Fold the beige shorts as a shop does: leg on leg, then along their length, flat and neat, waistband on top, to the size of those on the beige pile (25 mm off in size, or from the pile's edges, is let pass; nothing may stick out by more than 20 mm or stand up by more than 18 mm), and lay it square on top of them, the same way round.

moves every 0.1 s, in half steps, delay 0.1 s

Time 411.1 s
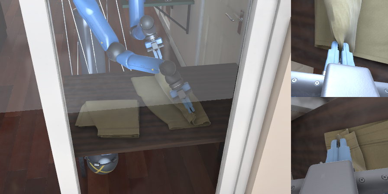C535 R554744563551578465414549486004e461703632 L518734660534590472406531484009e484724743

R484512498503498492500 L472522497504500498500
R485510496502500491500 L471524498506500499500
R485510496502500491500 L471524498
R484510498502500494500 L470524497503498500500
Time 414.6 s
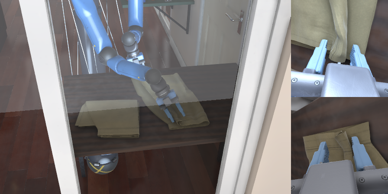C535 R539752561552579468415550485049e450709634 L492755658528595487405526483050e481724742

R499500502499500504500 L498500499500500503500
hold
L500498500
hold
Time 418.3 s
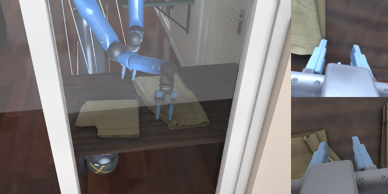C535 R520751558491590457403483483050e461702632 L472755653482597482404479484050e482723739

R492480501 L494480501
R493478502502502501500 L496478499497498500500
R493478502502502501500 L496478499
R494478501503500500500 L497480500498500499500
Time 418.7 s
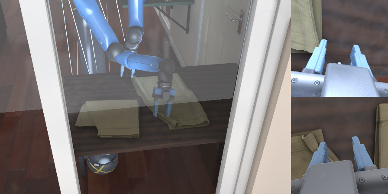C535 R518747559491591459403483483050e461702632 L471751653482596481404479483050e482723738

R496488502 L500488500498500499500
hold
hold
hold
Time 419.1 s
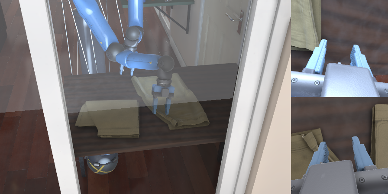C535 R517744559491591461403483483050e460702631 L471748653483596479404479484050e482723738

R520502500503500492490
R540506500508500483480
R544508498507502480500
R543508500507502480470
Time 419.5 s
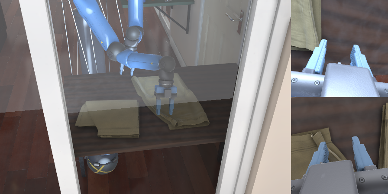C535 R523745559498593464402491483050e462701630 L471748653483596479404479484050e482723738

R542508501509500482500
R540510500509498482470
R539510502508500483500
R539510502509500484489
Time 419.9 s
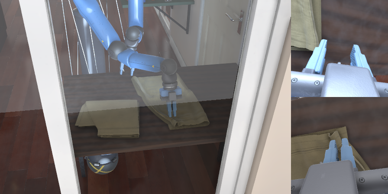C535 R532747559511595469402506483010e463698628 L471748653483596479404479484050e482723738

R538512503509498484500
R538512503509498484500
R536514505510500487500
R533514503508500489500
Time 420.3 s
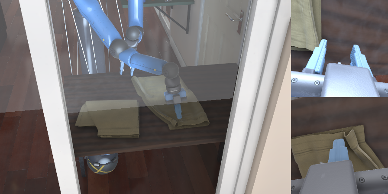C535 R540750559522595476403518484000e466694625 L471748652483596479404479484050e482723738

R523514502506498492500
R512514501504498495500
R503516502
R497516500
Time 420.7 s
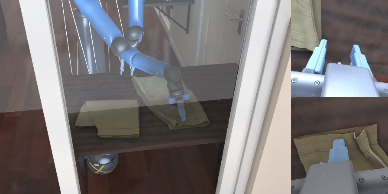C535 R545754560527594480404524484000e468690622 L471748652483596479404479484050e482723738

R496514499
R496512499
R496508499
R493504500
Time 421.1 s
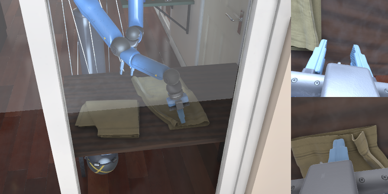C535 R544757560527594480404524484000e468690622 L471748652483596479404479484050e482723738

R488502499
R484500498
R481500496
R481500496
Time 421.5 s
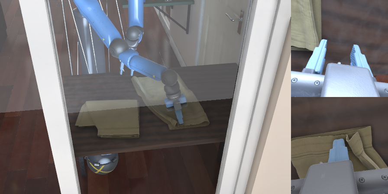C535 R541757559527594480404524484000e466692623 L471748653483596479404479484050e482723738

R481500498
R481500498
R482500497
R484500498
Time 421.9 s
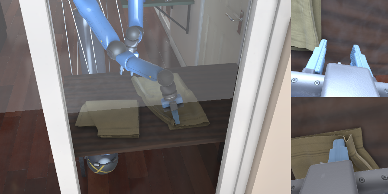C535 R537757558527594480404524484000e463696624 L471748652483596479404479484050e482723738

R485500496
R484500495
R484500498
R487500498
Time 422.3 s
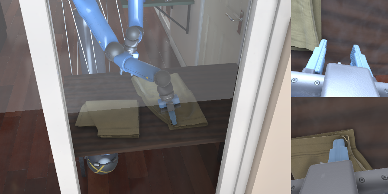C535 R534757558527594480404524484000e460698624 L471748652483596479404479484050e482723738

R490500497
R493500500
R494502501
R496502499
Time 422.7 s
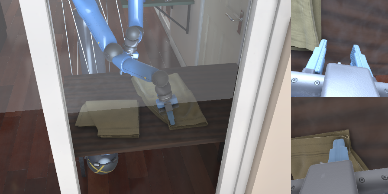C535 R532758557527594480404524484000e459699625 L471748653483596479404479484050e482723738

R497502500500500503500
R497504500501500506500
R498506499502500507500
R498504499501500506500
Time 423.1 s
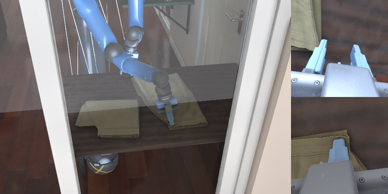C535 R531759557524595481404521484000e459699624 L471748653483596479404479484050e482723738

hold
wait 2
L500498500
R500490500e501488498 L500488500e500490500
R500474500e503470500 L500472500e500472500
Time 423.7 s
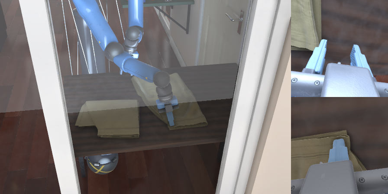C535 R531759557523596481403520484000e460698624 L471748653483596479404479484050e482723738

R500460500e501458498 L498462499e500460500
R499458502e501456498 L497460500e500458500
R499466502e501464498 L499466502e499466502
R500482500e501480498 L502482501e500482500
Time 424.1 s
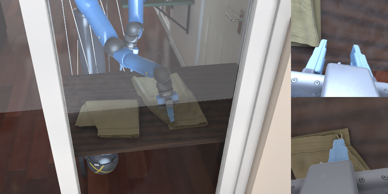C535 R531751557523596481403520484000e460690624 L471740652483596479404479484050e482716738

hold
L500500500
R500498500
hold
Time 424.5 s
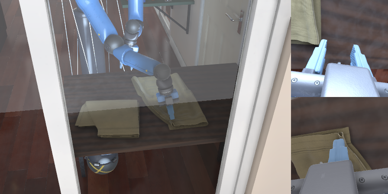C535 R531749557523596481403520484000e460688624 L471738653483596479404479483050e482713738

R499498502500500500510 L500498500500500500503
R496496502500496503507 L510498500500504497500
R491494506499490504510 L523498500499510494504
R487490508498488506500 L533496500498514493500
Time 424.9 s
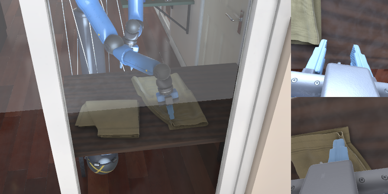C535 R530749558522596481403519482000e460688624 L472738653483596480403480485050e482713738

R484490508498486506504 L540496500498516493500
R483488510498484506500 L543498500499518492500
R480490513498482506512 L544498498500520490503
R480488513498482506500 L547496498498522489500
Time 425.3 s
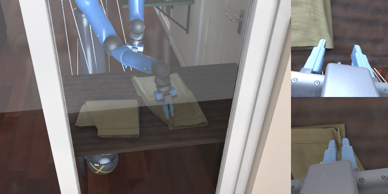C535 R527747559520596482405514472014e458690625 L480737652486597480401485497054e483713737

R479488514497480508505 L550498497498522489500
R480488517497478508500 L552498497498524489500
R479488522497478508504 L555498494498524489503
R478488523497476508500 L554498491498524489500
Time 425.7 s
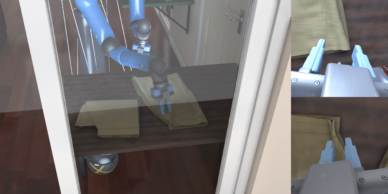C535 R523744563517597483410509457023e455694628 L491737651490598481401493515057e485713734

R478488523497476508505 L554498491498526489500
R479490524498474509500 L554496491498528489500
R481492528498472509504 L556496489500528490504
R483492530497472508500 L555500487500528490500
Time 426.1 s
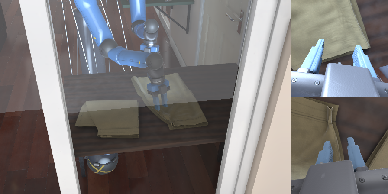C535 R518742568515598484420502440032e452697632 L503736649495598481406501535060e488712731

R483492532497472508505 L554498485500528490500
R485494534498472506500 L552498484499528492500
R486496535498472506505 L552498484499528492503
R488496539497470508500 L550500483502528491500
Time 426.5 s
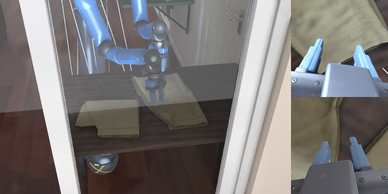C535 R514740575513598485435497424041e449701636 L516736646497598482416507554064e492710725

R489498542497470508504 L549500482502528491500
R489498542500470507500 L547500478500528493500
R487496540498470506505 L547500478500528493503
R487498543498470506500 L545502477500526493500
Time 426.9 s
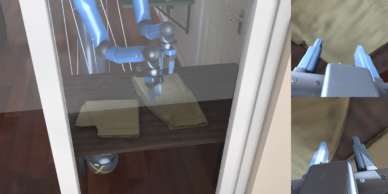C535 R512740584511598485454492411050e446704641 L527737641499599483431511571067e497707719

R486498545498472506504 L544502475500526493500
R486498545498472506500 L541500476500526493500
R488498546498472506505 L540502477500524493504
R488498546499472504500 L538502476502522494500
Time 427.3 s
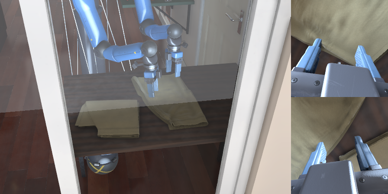C535 R509739594510598486476489404059e442707647 L536737636500599484448514584070e502704713

R487498543499472504504 L535502474502522494500
R487500540499474504500 L532502474501522496500
R489500542499476504505 L530502477501520496503
R490498540499478504500 L527502478501518496500
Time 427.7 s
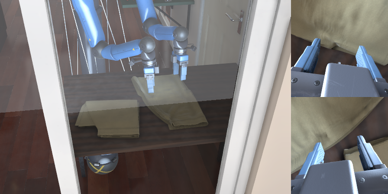C535 R506739604510599487497487401068e438709652 L544738630501599485464514592074e506699707

R489500537499480504505 L523502480501518496500
R490500533499482502500 L522502481501516496500
R493500530500482503500 L518502483502512497500
R494498518500488503500 L511500488501508498500
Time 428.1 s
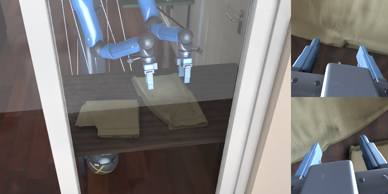C535 R504739612509599487513486402078e434711656 L550739625502599486477514596077e510695702

R497500508
L500500500
L500500500
R500498500
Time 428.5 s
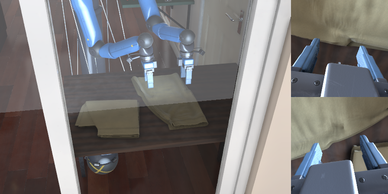C535 R504739614509599488519486403078e434711657 L551739624503599486481514597077e511693700

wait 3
R503500502 L502500504 B500500498
R506500505500498500500 L506500509500498500500 B500500495
R508500509500496500500 L508498513 B501501493
R512498511500496500500 L511498516500496500500 B501501491
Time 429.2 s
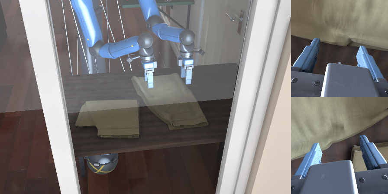C535 R504739614509599488518486403078e434711657 L551739624503599486481514597077e511693700

R516498512500496500500 L516500519500494500500 B501501489
R518500513500494500500 L516500522500494500500 B501501487
R518500513500494500500 L515500524500494500500 B501501485
R519500514500494500500 L517500528500494500500 B501501484
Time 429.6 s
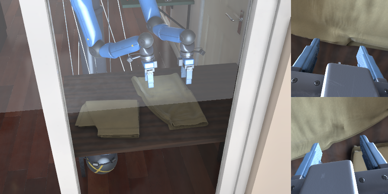C535 R504739615509599488519486403078e434711657 L552739624503599486480514597077e512695700

R520498517501494498500 L518498529500494500500 B501501484
R521498518501494498500 L518498526500494500500 B501501484
R521500516500494500500 L518500526500494500500 B501501484
R519500514500494500500 L516500525500494500500 B501501485
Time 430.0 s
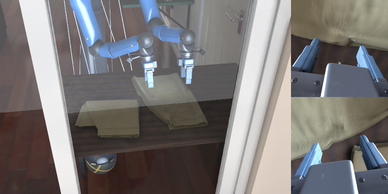C535 R504739614509599488518487403078e433710657 L552739624502599486481514597077e512697700

R518500513500494500500 L515500524500494500500 B501501486
R516498512500494500500 L514500521 B501501488
R512498511 L511500518501496498500 B501501490
R508500509500496500500 L508498513 B501501492
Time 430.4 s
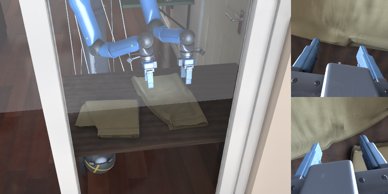C535 R504739614509599488519487403078e433710657 L552739624502599486481514597077e512699700

R506500505 L506498509500498500500 B500500494
R503500502
hold
L500500500
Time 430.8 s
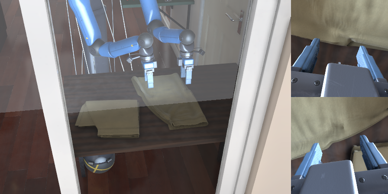C535 R504739614509599488519487403078e433710658 L551739624503599486481514597077e512699700

hold
hold
hold
hold
